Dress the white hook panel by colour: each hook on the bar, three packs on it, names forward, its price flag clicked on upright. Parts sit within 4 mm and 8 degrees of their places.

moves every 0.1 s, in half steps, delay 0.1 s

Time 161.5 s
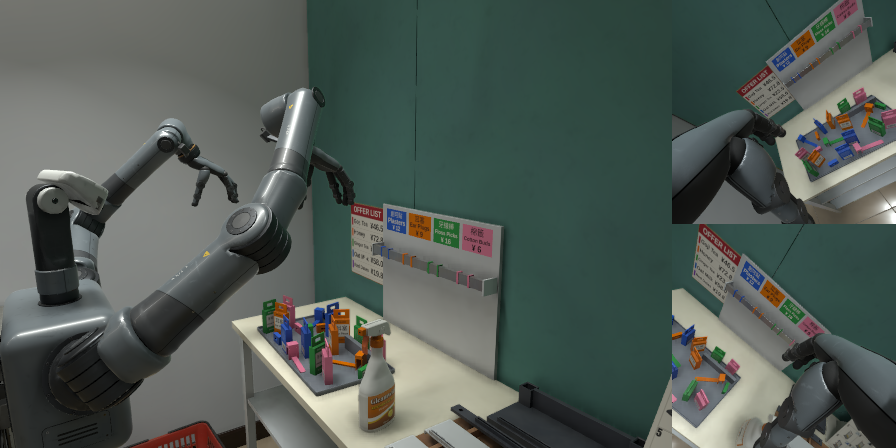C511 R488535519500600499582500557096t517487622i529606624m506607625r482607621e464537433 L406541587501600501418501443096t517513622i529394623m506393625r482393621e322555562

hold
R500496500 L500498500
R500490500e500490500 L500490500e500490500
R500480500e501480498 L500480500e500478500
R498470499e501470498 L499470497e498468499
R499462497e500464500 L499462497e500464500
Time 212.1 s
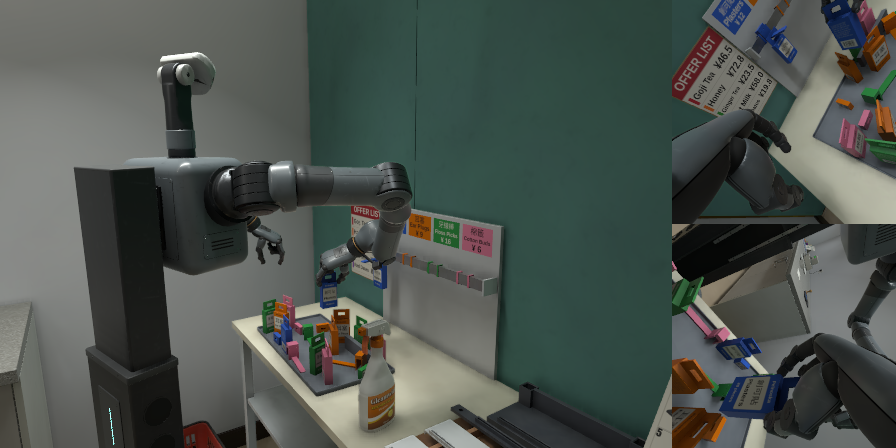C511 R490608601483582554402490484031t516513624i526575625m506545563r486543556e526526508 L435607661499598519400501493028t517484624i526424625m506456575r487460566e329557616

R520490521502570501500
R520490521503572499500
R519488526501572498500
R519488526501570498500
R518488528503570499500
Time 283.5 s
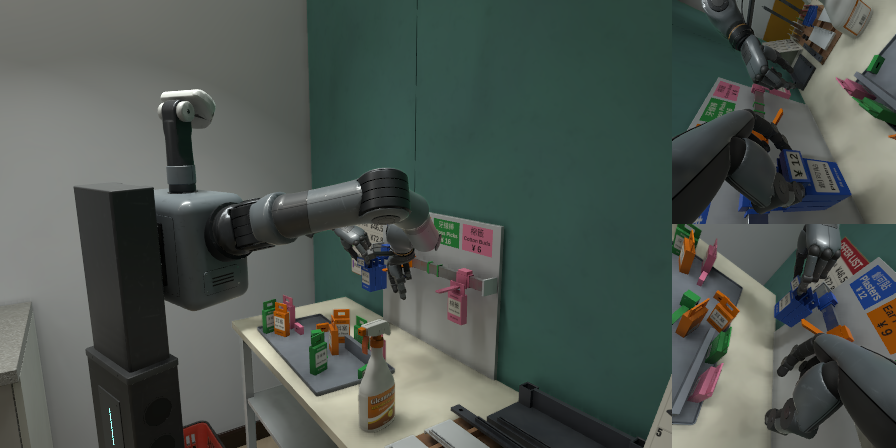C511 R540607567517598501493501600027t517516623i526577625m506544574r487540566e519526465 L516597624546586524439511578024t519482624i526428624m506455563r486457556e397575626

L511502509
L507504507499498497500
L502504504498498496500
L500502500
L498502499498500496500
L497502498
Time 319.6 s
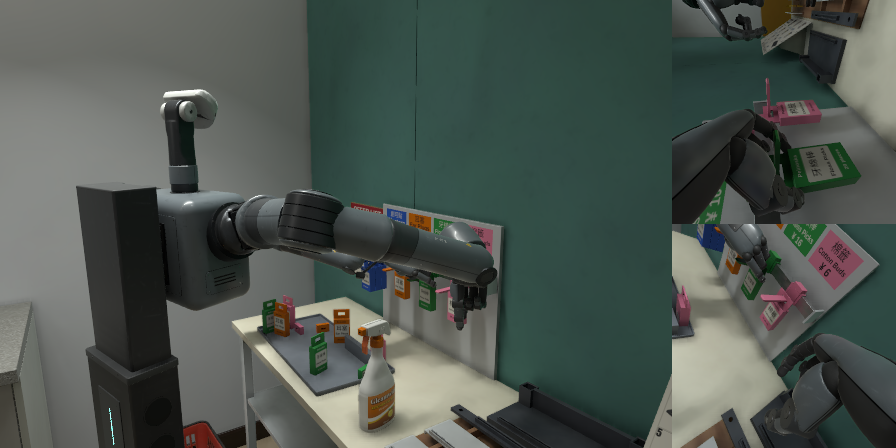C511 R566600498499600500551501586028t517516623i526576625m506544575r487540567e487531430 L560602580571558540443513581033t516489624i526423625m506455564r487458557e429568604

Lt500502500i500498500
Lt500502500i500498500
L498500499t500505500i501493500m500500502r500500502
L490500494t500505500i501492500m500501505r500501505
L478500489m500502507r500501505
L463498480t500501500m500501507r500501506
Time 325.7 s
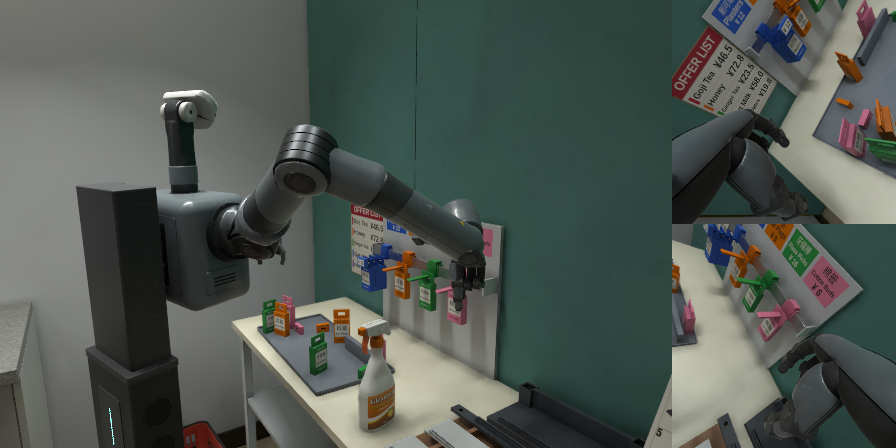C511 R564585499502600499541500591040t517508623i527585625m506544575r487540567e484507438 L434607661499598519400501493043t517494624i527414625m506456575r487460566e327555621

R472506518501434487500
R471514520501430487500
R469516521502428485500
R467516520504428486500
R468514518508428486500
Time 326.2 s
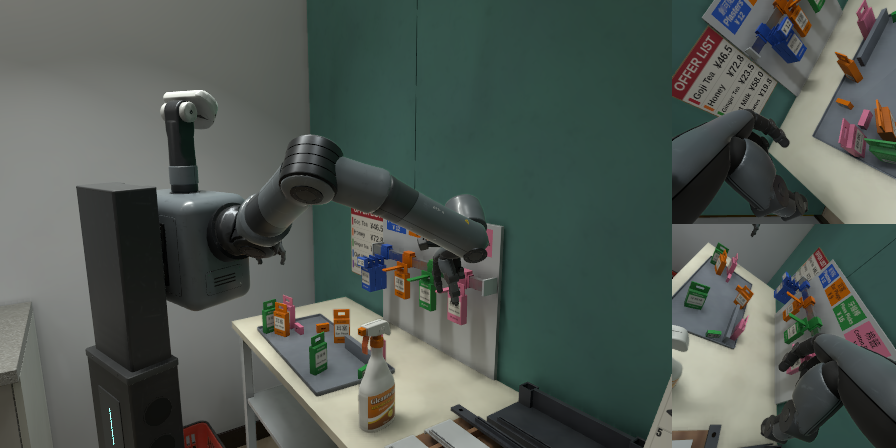C511 R557587505515599506479498598042t517507623i527586625m506544575r487540567e489513437 L435607661499598519400501493043t517494624i527414625m506456575r487460566e327555621

R471514517510428487500
R472516518509428489500
R472516518511428490500
R471516520511430493500
R468516522513432494500
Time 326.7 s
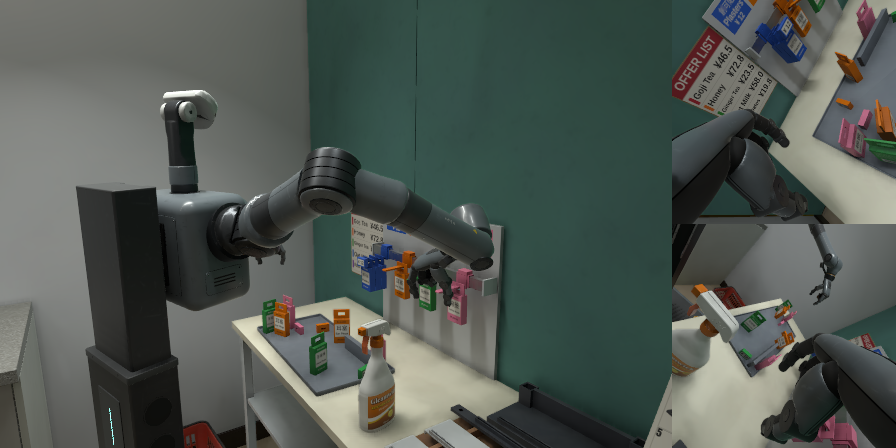C511 R549590510515595526422495562042t517507623i527586625m506544575r487540567e497518441 L435607661499598519400501493043t517494624i527414625m506456575r487460566e327555621

R463516526514434497500
R457516532513438498500
R448518539512442500500
R441518543512446500500
R435518549511448502500
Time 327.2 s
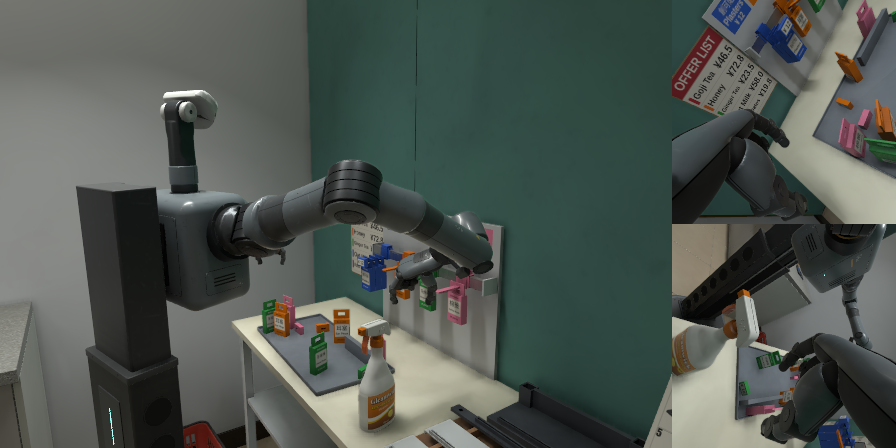C511 R536595519496591542401493508042t517507623i527586625m506544575r487540567e506523446 L435607661499598519400501493043t517494624i527414625m506456575r487460566e327555621

R427520554511452502500
R419520560510456504500
R413520566507458504500
R408520570507462504500e539524547
R404522573507466504500
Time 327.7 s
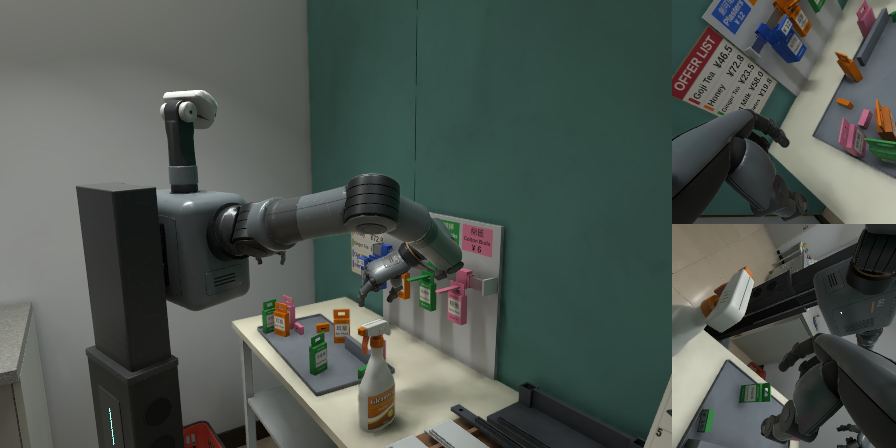C511 R514600535475587543407491465042t517507623i527586625m506544575r487540567e516530456 L434607660499598519400501493043t517494624i527414625m506456575r487460566e327555621

R403522574507466504500
R406526569506466506500
R418532562507470504500
R431542552505476503500
R448554539502484504500
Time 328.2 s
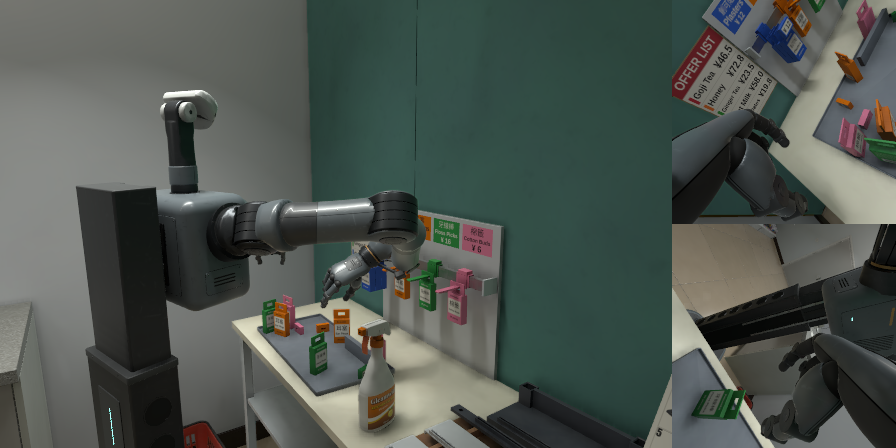C511 R490608553459583538422491438042t517507623i527586625m506544575r487540567e525540475 L434607661499598519400501493043t517494624i527414625m506456575r487460566e327555621

R465566526501488503500
R480574514502494501500
R492574505e503532523
R500558500e501522517
R500536500
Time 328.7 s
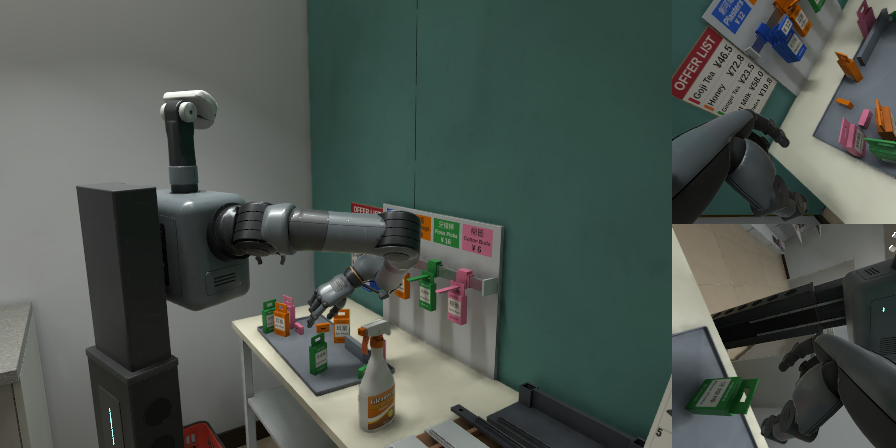C511 R483627558455582536427490432042t517507623i527586625m506544575r487540567e527550485 L435607661499598519400501493043t517494624i527414625m506456575r487460566e327555621

R498518499
hold
hold
hold
R500504500
R500512500
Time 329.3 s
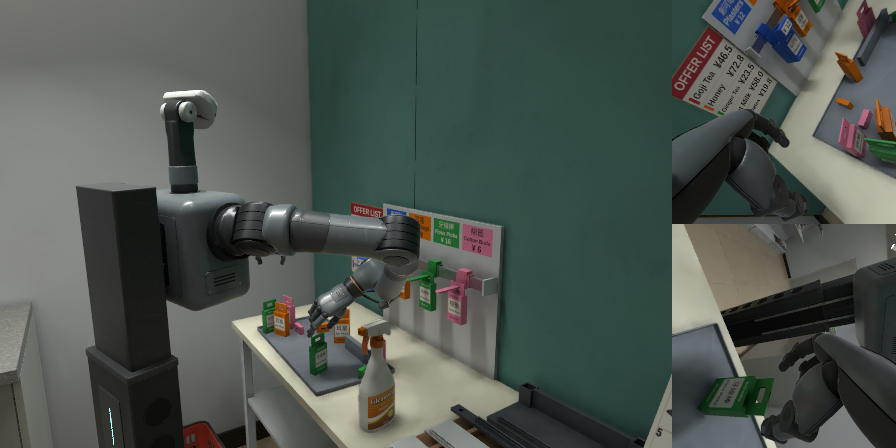C511 R483630558455582536427490432042t517507623i527586625m506544575r487540567e527551485 L434607661499598519400501493043t517494624i527414625m506456575r487460566e327555621

R500526500500498500500
R500536500
R500540500
R500540500t500504500i499496500
R500530500t500510500i499490500
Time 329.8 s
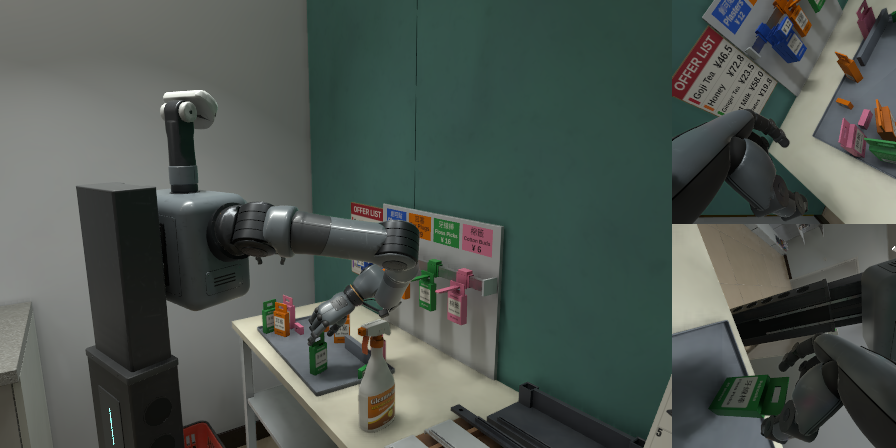C511 R483639558455582535428490432041t517507623i527585625m506544575r487540567e527556488 L434607661499598519400501493043t517494624i527414625m506456575r487460566e327555621

R500518500t500513500i499487500
Ri499490500
Rt501498500i500499500
Rt502502500i500496500m500500499r500500499
Rt502507500i499492499m500500497r500500497
R500502500t501509500i499491499
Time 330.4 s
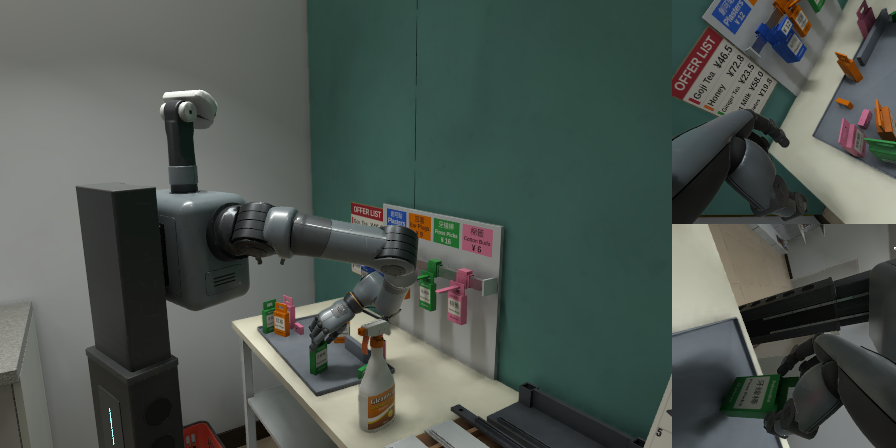C511 R483641558455582535428490432031t516513624i526578625m506544574r487540566e527558489 L434607661499598519400501493043t517494624i527414625m506456575r487460566e327555621

Rt501511499i499488498m500500497r500500497
R500500500m500500497r500500497
R500486500m500500497r500500497
R500468500m500500497r500500497
R503442499500504500500
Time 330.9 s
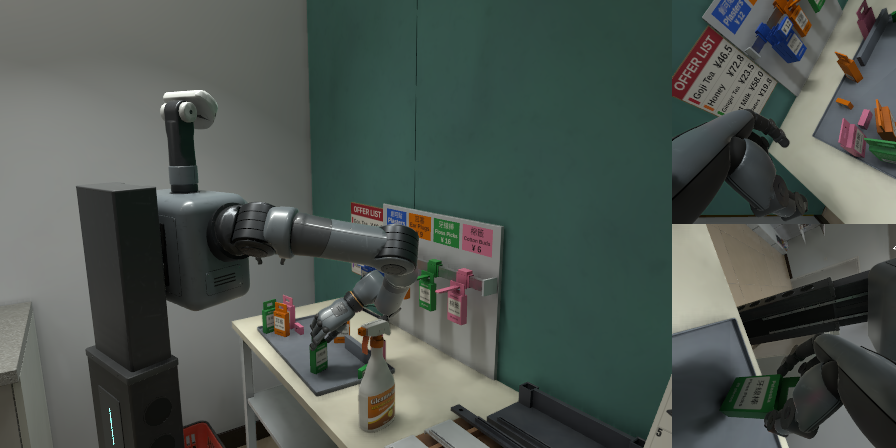C511 R483638558455582535428490432030t516514624i526577625m506544568r487540560e527556488 L435607661499598519400501493043t517494624i527414625m506456575r487460566e327555621

R507422500500508500500t502511499m500500497r500501497
R516420500500518500500
R528432501502532501500m500500497
R542444500502548501500r500501499
R554454500500560500500
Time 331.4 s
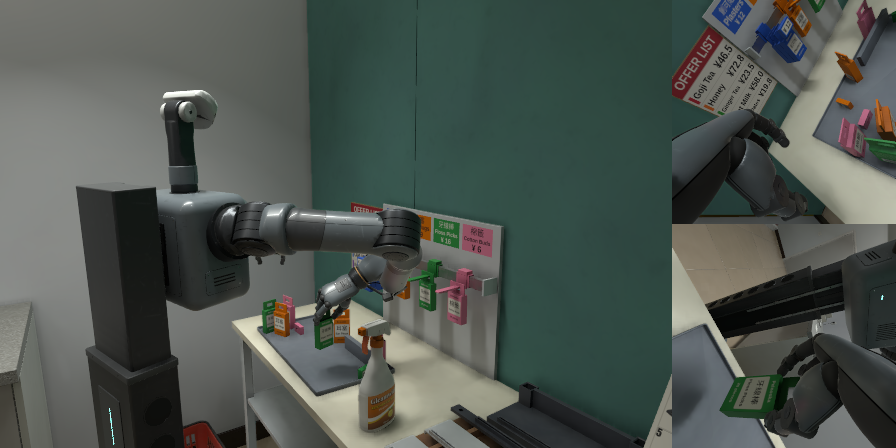C511 R489619559466582546413491451030t516514624i526577625m506544564r487541557e525545474 L434607661499598519400501493043t517494624i527414625m506456575r487460566e327555621

R558460500500568500500e471452424
R559462503502570501500e467450431
R561462504502570501500
R561462504502570501500
R561462504500570500500
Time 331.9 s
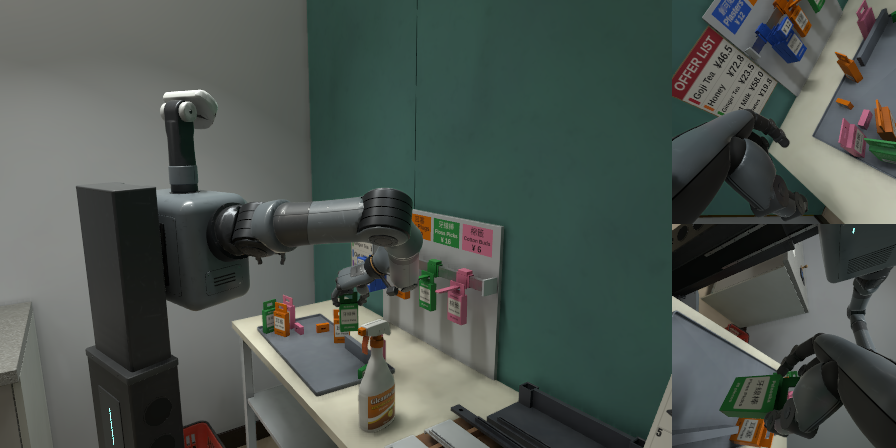C511 R506609560500582557401490514030t516514624i526577625m506544564r487542557e517532456 L434607661499598519400501493043t517494624i527414625m506456575r487460566e327555621

R560462506500570500500
R559462508502572501500
R559464508503570499500
R559466508501568498500
R558468509500564500500
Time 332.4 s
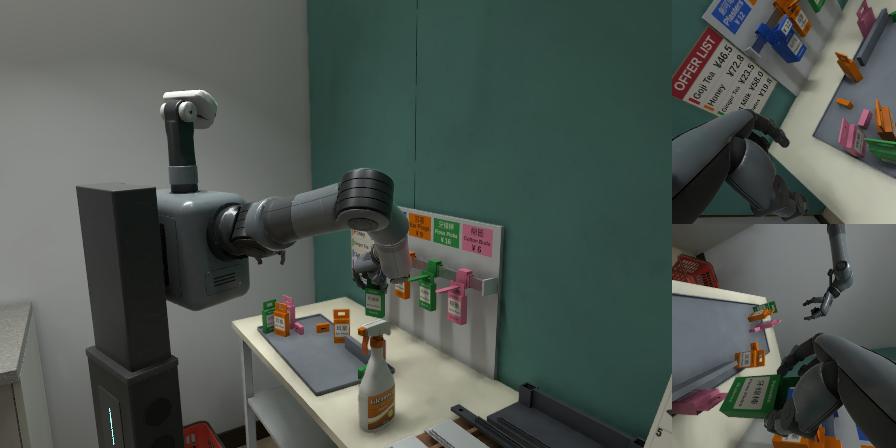C511 R524599562535582545431491571030t516514624i526577625m506544564r487542557e508524448 L434607661499598519400501493043t517494624i527414625m506456575r487460566e327555621

R551480512500550500500
R544492515501538498500
R542506519500528500500
R542520519500518500500
R538528518500508500500
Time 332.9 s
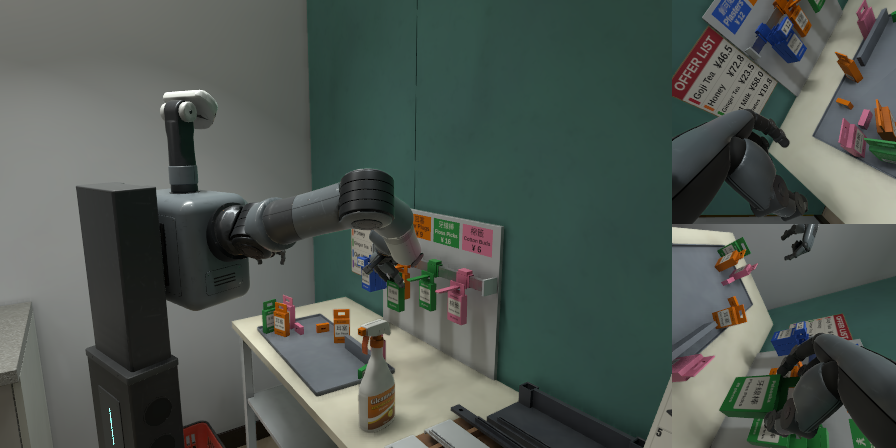C511 R537599565548582530458491590030t516514624i526577625m506544564r487542557e511527451 L434607661499598519400501493043t517494624i527414625m506456575r487460566e327555621

R525526513
R515518507
hold
R500500500
hold
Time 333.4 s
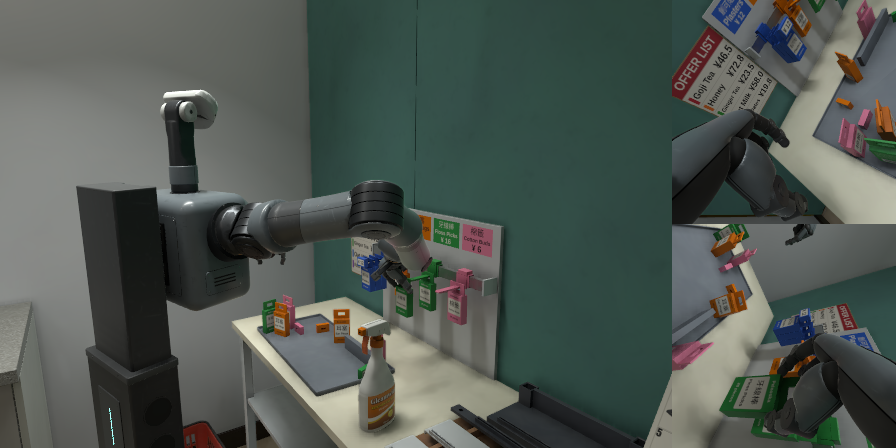C511 R541603567548582530459491591030t516514624i526577625m506544564r487542557e514530453 L434607661499598519400501493043t517494624i527414625m506456575r487460566e327555621

hold
R502500501500502500500
R503498502
R507498504502502501500
R512500507502504501500
